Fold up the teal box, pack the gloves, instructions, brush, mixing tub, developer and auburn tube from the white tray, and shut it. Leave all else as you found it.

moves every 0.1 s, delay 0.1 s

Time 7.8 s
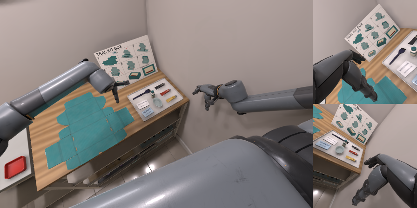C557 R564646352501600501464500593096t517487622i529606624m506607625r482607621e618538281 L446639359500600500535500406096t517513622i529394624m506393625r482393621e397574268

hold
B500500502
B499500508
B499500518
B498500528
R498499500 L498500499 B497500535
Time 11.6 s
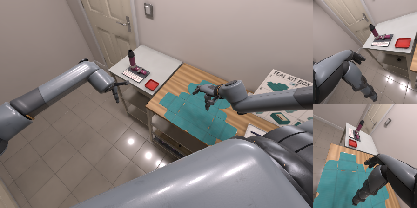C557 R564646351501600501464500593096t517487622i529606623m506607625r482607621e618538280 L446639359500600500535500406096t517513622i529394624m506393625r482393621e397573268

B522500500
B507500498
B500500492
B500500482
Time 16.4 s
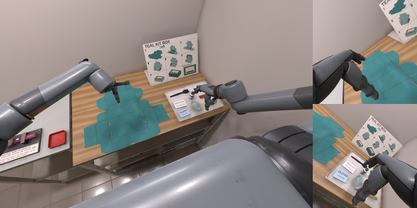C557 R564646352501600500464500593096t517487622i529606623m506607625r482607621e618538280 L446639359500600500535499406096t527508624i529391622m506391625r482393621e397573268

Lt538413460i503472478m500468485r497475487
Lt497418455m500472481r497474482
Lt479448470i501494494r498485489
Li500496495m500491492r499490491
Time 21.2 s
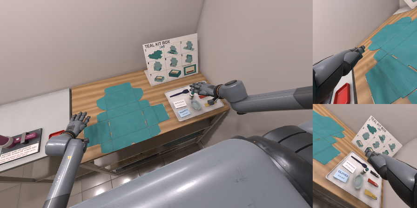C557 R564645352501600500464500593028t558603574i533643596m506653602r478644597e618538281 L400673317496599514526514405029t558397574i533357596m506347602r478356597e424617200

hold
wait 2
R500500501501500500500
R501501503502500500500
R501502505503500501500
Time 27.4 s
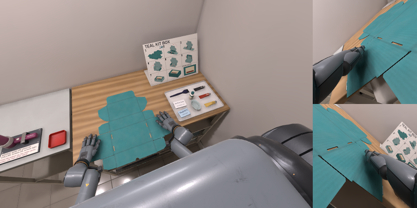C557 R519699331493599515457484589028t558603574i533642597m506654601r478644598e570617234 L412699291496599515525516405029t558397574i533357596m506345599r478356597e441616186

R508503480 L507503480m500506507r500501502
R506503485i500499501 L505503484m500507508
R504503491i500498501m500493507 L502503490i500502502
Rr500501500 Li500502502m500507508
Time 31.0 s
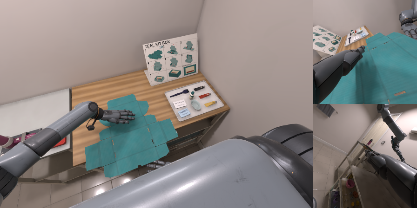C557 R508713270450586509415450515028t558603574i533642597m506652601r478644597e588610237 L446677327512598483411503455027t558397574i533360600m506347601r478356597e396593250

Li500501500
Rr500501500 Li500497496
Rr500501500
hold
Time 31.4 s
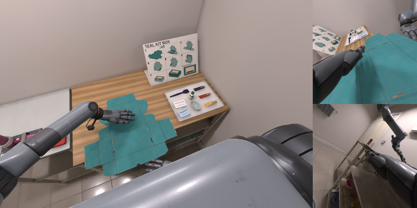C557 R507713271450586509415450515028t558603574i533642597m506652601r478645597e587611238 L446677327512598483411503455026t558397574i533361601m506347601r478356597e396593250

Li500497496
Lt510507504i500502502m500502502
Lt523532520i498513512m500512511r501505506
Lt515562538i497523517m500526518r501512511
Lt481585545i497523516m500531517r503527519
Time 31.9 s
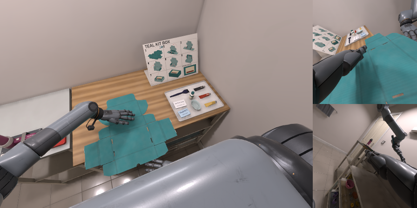C557 R507713271450586509415450515028t558603574i533642597m506652601r478644597e587611238 L446677327512598483411503455031t569405579i532365606m506351605r478357598e396593250

Lt440586531i498517510m500527512r503531518
Lt448556513i499511505m500519506r502521511
Lt466527500m500513503r501512505
Lt487512497
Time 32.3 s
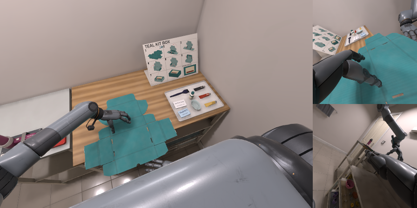C557 R507713271450586509415450515028t558603574i533642597m506652601r478644597e587611238 L446677327512598483411503455096t531501625i529391622m506386624r482389619e396593250

L500502500t493506498
L499509501
L499516502
L498518503
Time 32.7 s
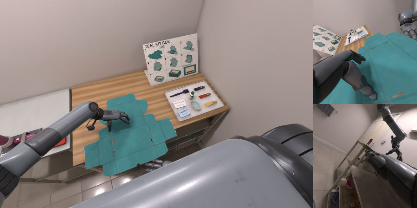C557 R507713271450586509415450515028t558603574i533642597m506652601r478644597e587611238 L446679328512598483411503455096t517512622i529395624m506393625r482393621e397594250

L499518502
L499517501
R500498500 L499514500
R498492502 L499510499
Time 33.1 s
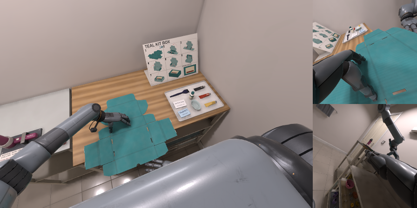C557 R507713271450586509415450515028t558603574i533642597m506652601r478644597e587611238 L446687328512598483411504455096t517512622i529395624m506393624r482393621e402597253

R496485504500501499500
R495476506499502498500r500499501 Lm500500501
R497469505499503497500
R497461505499504496500
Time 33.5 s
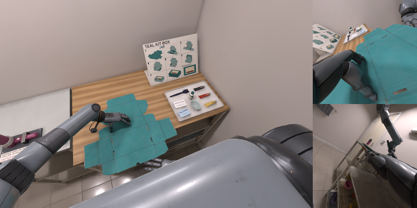C557 R506706273452587509414451516028t558603574i533642597m506652601r478644598e591608237 L445687329514598485411506455096t517513622i529395624m506393624r482393621e402597253

R496454506499505495500r500501498
R494452511499506495500
R492452516498506495500
R490453521498506495500r500502497
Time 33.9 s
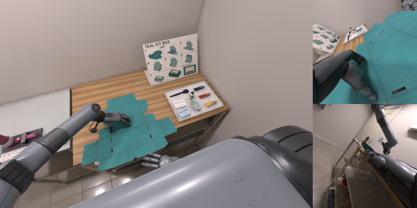C556 R504688275460591511412458523028t558603574i533642597m506652601r478643599e601598232 L445687329514598485411506455096t517513622i529395624m506393624r482393621e402597254

R488456525499506495500r500502497 Lm500499502
R486460529499506495500r500503496
R485464531498505495500r500504496
R486471531498505496500
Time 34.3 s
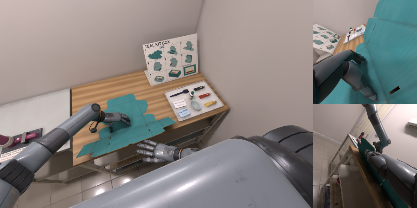C556 R500668285469594512412467533028t558603574i533642597m506652601r478642598e608593241 L445687329514598485411506455096t517513622i529395624m506393625r482393621e402597254

R488478528498504497500
R490485522499503497500r500501499
R493489517500502498500r500501499
R496494510
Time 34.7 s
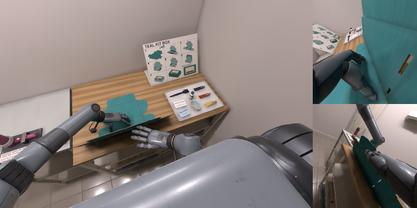C557 R495658296475596511412473539028t558603574i533642597m506652601r478644597e609595256 L445687329514598486411506455096t517513622i529395624m506393625r482393621e402597253

R499498504500501500500r500502498 Lt500501500
R499500502
Lm500499500
R500502501
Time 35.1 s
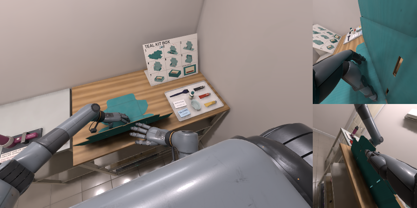C556 R494656298476596511412473540028t558603574i533642597m506652601r478645597e608595257 L445687329514598486411506455096t517513622i529395624m506393625r482393621e402597253

R503506496500499501500 Lm500498500
R506511489500497502500
R510517481501496503500
R512523476502496504500
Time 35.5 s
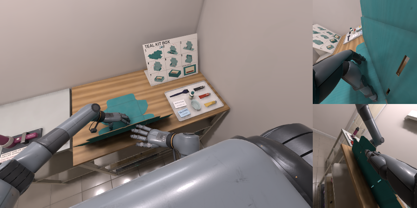C557 R495659295474596511412472538028t558603574i533642597m506652601r478645596e609594254 L445687329514598485411506455096t517513622i529395624m506393624r482393621e402597253

R513530474502496505500 Lt499500500
R513536473501495506500r500499500
R512541475501494506500 Lm500498501
R510544479501494505500r500499501
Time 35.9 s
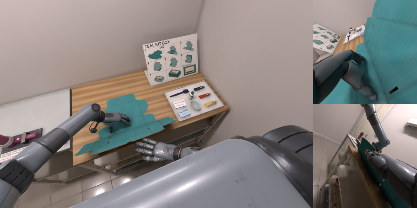C556 R501671283466593512412464531028t558603574i533642597m506652601r478645596e607593238 L445687329514598485411506455096t517513622i529395624m506393624r482393621e402597254

R507547483501494505500
R503548486501494505500 L500507500
R497546490501495505500 L500499500
R491544492500495505500 L501490499e490491499
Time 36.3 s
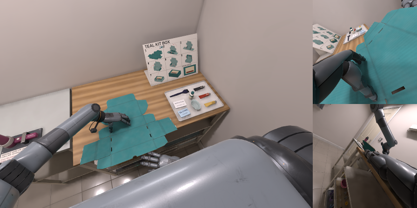C557 R504691274457590511413456521028t558603574i533642597m506652601r478644597e599600232 L445687329514598485411506455096t517513622i529395624m506393625r482393621e402597253

R488538493500496503500 L506482495501501503500
R488531494500497502500 L511480488504503504500m500501500
R490523494500498502500 L519483478507504506500t501500500
R493516496500498501500 L526485473510505507500m500502499
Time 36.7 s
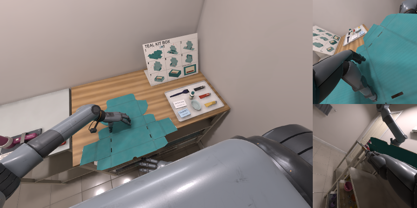C557 R499708270451587509415451516028t558603574i533642597m506652601r478644597e587610234 L448681326509599487410503457096t516513622i529395624m506391625r482393621e396593248

R497508498 L528492473509504506500
R499503500 L526502476506503504500
L522511481
L518517485501501500500
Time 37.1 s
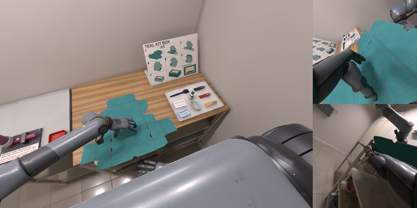C557 R497712269450586508415450514028t558603574i533642597m506652601r478644597e583613237 L458677315500600499408499462096t517513622i529395624m506393624r482393621e392593240

L512518490
L507517494
L502516498
L500515500
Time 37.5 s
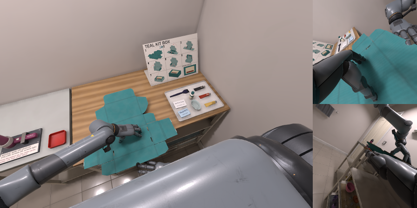C557 R497712269450586508415450515028t558603574i533642597m506652601r478644597e583613237 L464685310500600500407500463096t517513622i529395624m506393624r482393621e395598238

L500510500
Lm500498501
hold
R500500502 Lm500498502
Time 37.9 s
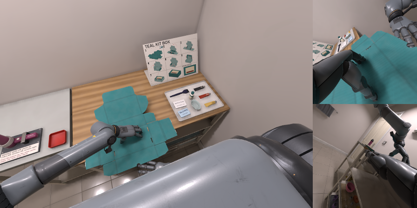C557 R497712270451587508415450515028t558603574i533642597m506652601r478644597e583613238 L464687311501600502407502463096t517513622i529395624m506394623r482393621e396599239

hold
hold
R500500502 Lt499500500
Lm500498501
Lm500498501
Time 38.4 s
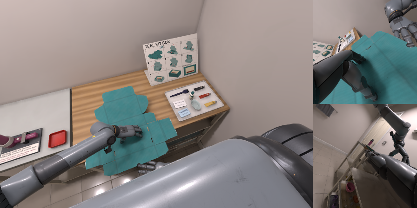C557 R497712270450586508415450515028t558603574i533642597m506652601r478644597e583613238 L465687311502600502407503463096t517513622i529395624m506394624r482393621e396599239

Rr500501499
Lm500498501
Lm500498501
R501495500500501499500
R503486499500502498500
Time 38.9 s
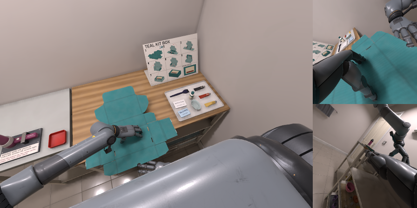C557 R497712270451587508415450515028t558603574i533642597m506652601r478645597e583613238 L465687311502600502407503463096t517512622i529395624m506393625r482393621e396599238

R503479498500502497500 Lt500501500
R502474499499503495500
R500472501499505494500
R497472505499506494500
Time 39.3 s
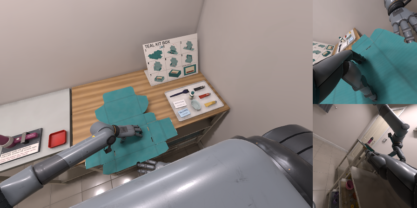C557 R499703269457590509412456519028t558603574i533642597m506652601r478643598e589608233 L465687312502600502407503463096t517513622i529395624m506393625r482393621e396599239

R495473509499506493500 Lt501501500
R493474513498506493500r500503496 Lm500498500
R491478517498506493500
R489481522498506493500r499506494
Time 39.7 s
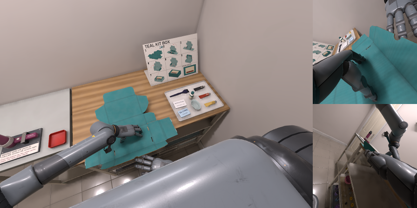C557 R497692272469594509410467528028t558603574i533642597m506652601r479639602e595603230 L464687312502600503407503463096t517513622i529395624m506392625r482393621e395599239

R487487524498507494500r499508491
R485493527498507494500
R487500525498506495500r499507492 Lm500500501
R490507521498504495500r499506492 Lt501500500
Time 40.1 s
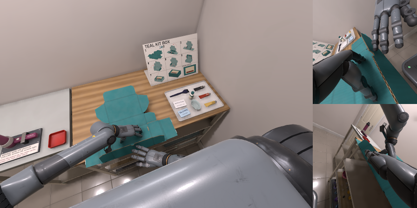C557 R492688281479597509410477537028t558603574i533642597m506652601r478644597e595605236 L464687312502600502407502462096t517514622i529395624m506391624r482393621e396599238

R494508515498503497500r499505494 Lm500501501
R497505509 Lm500502501
Rr500503497
Rr500501498 Lt501499500
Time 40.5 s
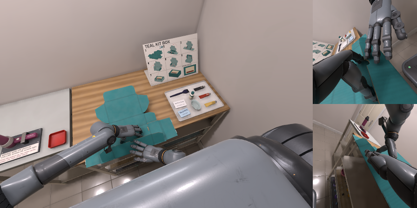C557 R490690286483598508411481541028t558603574i533642597m506652601r478649592e592608241 L464687312502600502407502462096t517514622i529395624m506391624r482393621e396599238

R500502502499500499500r500500499 Lm500503501
Rr500500501
R501503501 Lt501498500
R501503501r500500501 Lt501498501m500504502
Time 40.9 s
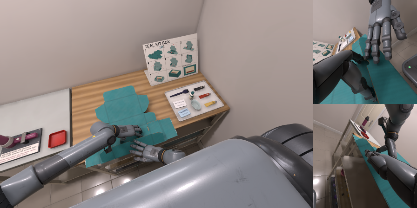C557 R490690286483598508411481540028t558603574i533642597m506652601r478649591e592609241 L464687312502600502407502462096t517513621i529395624m506391624r482393621e396599238

R501501499r500498502 Lt500497501
R504497493500499502500r500497504 Lt500497501
R508494486501498504500r500497503 Lt500496501
R513496480502496504500r500497503 Lt500496501m500504502
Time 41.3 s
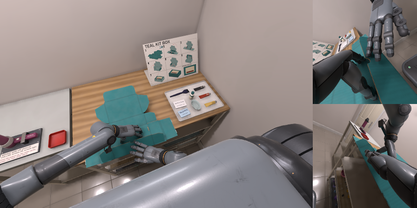C557 R491688283480598509411478539028t558603574i533642597m506652601r478646595e593608239 L464687311502600502407503462096t518512622i529395624m506391624r482393621e396599238

R516498477502495504500r500498502 Lm500505502
R519497478501495504500 Lt500496501
R521494482500497503500
R520491490r500503496 Lt500497500m500506501
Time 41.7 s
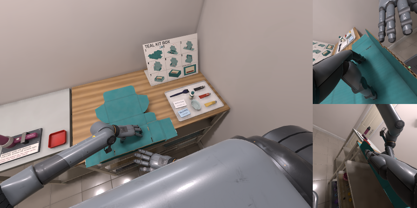C557 R498686274474596510410472532028t558603574i533642597m506652601r479641601e597601231 L464687312502600502407503462096t517510622i529395624m506391625r482393621e396599238

R518488498499502500500 Lt500498500
R515484507498505498500
R514480516497508496500
R514475524497511494500 Lm500506502
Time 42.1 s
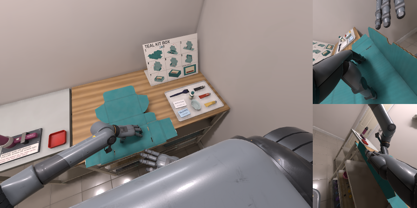C557 R505680274475596509411473537028t558603574i533642597m506652601r478641601e603593227 L464687312502600502407502462096t517510622i529395624m506392624r482393621e396599238

R514473528497512493500
R514473528496512493500e513489512
R514474527497512494500e512490514
R511478522498510495500e508493511 Lm500507502
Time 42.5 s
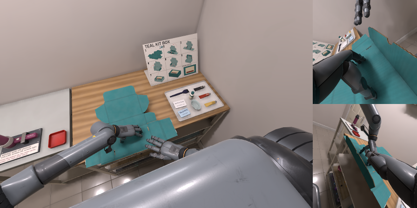C557 R512668286486599507417484554028t558603574i533642597m506652601r478641601e609588231 L464687312502600502407502462096t517510622i529395624m506392624r482393621e396599238

R509483518498507496500e505496508
R506488513498505497500e503497506
R504491509499504498500
R502496505 Lm500507502
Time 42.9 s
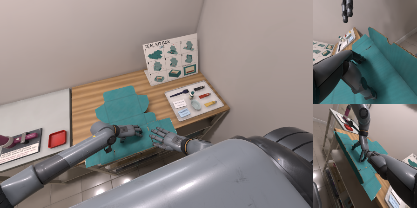C557 R516661292492599506423490563028t558603574i533642597m506652601r478641601e612586235 L464687311502600502407502462096t517510622i529395624m506392624r482393621e396599238

R500500501500500499500
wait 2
R500500501
hold
Rr500504495
Rt505497501i500498502m500500501r500504496 Lm500508502
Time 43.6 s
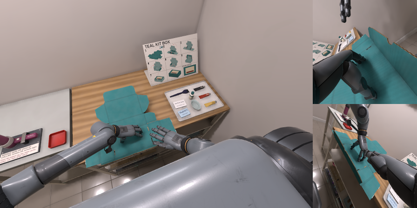C557 R516661293493600506423491563028t558603574i533642597m506652601r478641601e612585235 L465687312502600502407502462096t517510622i529395624m506392624r482393621e396599238

Rt520478513i499490511m500493507r500500499
Rt520450531i497478520m500479516r501491508
Rt496423544i496469522m500464520r503476518
Rt452410538i497477515m500468514r503472518
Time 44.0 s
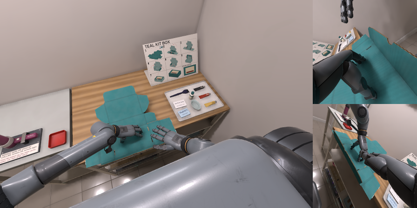C557 R516661293493600506423491563038t575584586i532633607m506644609r479640601e612585235 L465687312502600502407502462096t517510622i529395624m506393624r482393621e396599238

Rt446430520i498484508m500478508r502481511
Rt457459503m500488503r501485506
hold
Rt490494498
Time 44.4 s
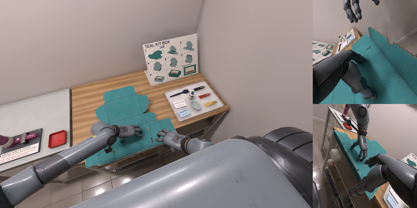C557 R516661293493600506423491563096t527493624i529607623m506610624r481613619e612585235 L465687312502600502407502462096t517510622i529395624m506393625r482393621e396599238

hold
hold
Lm500508502
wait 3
R497498507500501500500m500499500r500499500
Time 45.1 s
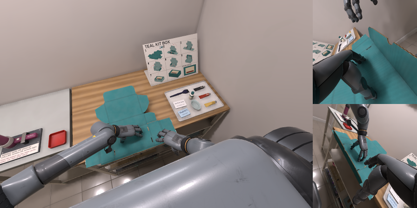C557 R516661293493600506423491563096t517488622i529606623m506607625r482607621e612585235 L465687312502600502407502462096t517510622i529395624m506393625r482393621e396599238

R494496514499502500500t500502501i500498501m500497500r500497500
R491494521499503499500t500504501i500496501m500499500
R488493527499504499500t500502501i500499501m500499500r500498500
R484490535498506499500t500505501i500499500m500499500r500497500 Lm500508502
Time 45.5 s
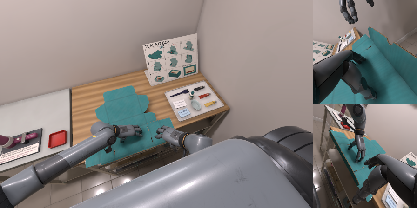C557 R514659298494600505425492565096t517489622i529603624m506605625r482604621e611589240 L465687312502600502407502462096t517510622i529395624m506393625r482393621e396599238

R482488541498507499500t500512503i500496501m500496500r500495500
R480487545498507498500t500503500i500496500m500496500
R480487546498507498500t500503500i500495500m500495500r500495500
R479486547498507499500m500495500
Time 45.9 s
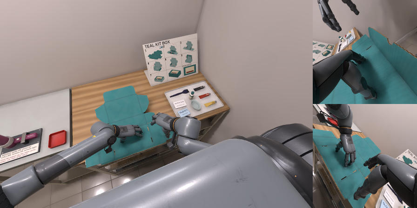C557 R507654315496600503432495573086t517498625i528599625m506602625r483600621e604600254 L465687312502600502407503462096t517510622i529395624m506393625r482393621e396599238

R478488546498507499500t500502500i500496500m500495500r500495500
R476490544498507498500t500503500m500495500
R474492543499507498500i500496500m500495500r500495500e466513540
R472495542499507498500t500503500i500496500m500495500
